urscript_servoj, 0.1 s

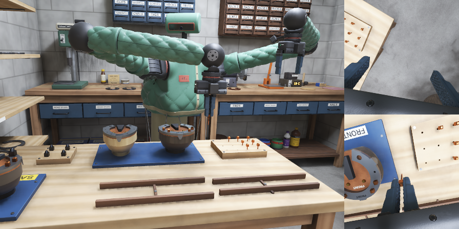R joints 114 50 -111 111 -79 83 -107, 734 -245 989, 3 -2 -100, 28 96 -1, 8. L joints 111 42 -92 104 -72 98 -117, 734 148 1141, 0 0 -100, 0 100 0, 110. Torso joints 571. Base. Camera 1479 -758 1198, -87 42 -24, 43 90 2
servoj([1.9830, 0.8794, -1.9316, 1.9355, -1.3802, 1.4414, -1.8591]) # right
rq_move(238) # right
servoj([1.9436, 0.7257, -1.6043, 1.8169, -1.2546, 1.7063, -2.0334]) # left
rq_move(0) # left
set_torso([0.571])
set_base([0.000, 0.000, 0.0000])

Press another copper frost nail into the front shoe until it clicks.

servoj([2.0102, 0.9520, -1.9356, 1.9777, -1.3864, 1.4702, -1.8851]) # right
rq_move(255) # right
servoj([1.9432, 0.7250, -1.6047, 1.8157, -1.2550, 1.7065, -2.0341]) # left
set_base([0.000, 0.000, -0.0001])
